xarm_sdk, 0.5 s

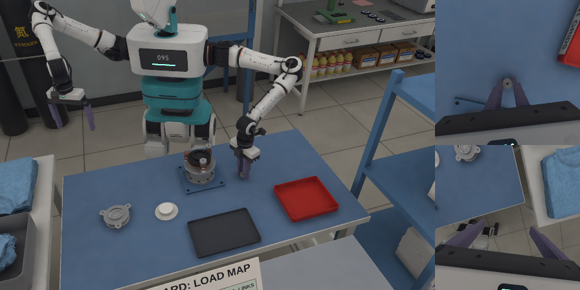R 395 -321 227, 0 0 -100, 0 -100 0, 128. L 377 367 19, 0 0 -100, 67 74 0, 26. Base. Camera 1463 395 1068, -77 -10 -63, -12 99 0
right.set_servo_cartesian([394.9, -320.8, 226.5, -180.0, 0.0, 0.0])
right.set_gripper_position(850)
left.set_servo_cartesian([377.1, 367.2, 18.9, 179.9, 0.0, 137.9])
left.set_gripper_position(175)
base.move(0.0, 0.0, 0.0)

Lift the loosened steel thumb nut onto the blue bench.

right.set_servo_cartesian([394.7, -321.1, 226.2, -180.0, 0.0, 0.0])
left.set_servo_cartesian([376.7, 367.2, 11.7, 179.8, 0.0, 137.9])
left.set_gripper_position(261)
